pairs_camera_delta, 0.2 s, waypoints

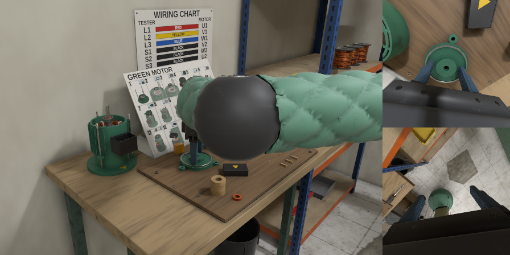R 899 -339 1266, 0 93 38, 96 -11 27, 110. L 17 86 987, -1 93 38, -24 36 -90, 60. Base. Camera 1296, 0 -93 -38

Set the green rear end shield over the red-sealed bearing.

R: rotation rx=-0.1 ry=+0.0 rz=+0.0 | L: position x=+0 y=+3 z=+1 | base forward=+0 left=+0 turn_left=+0.0
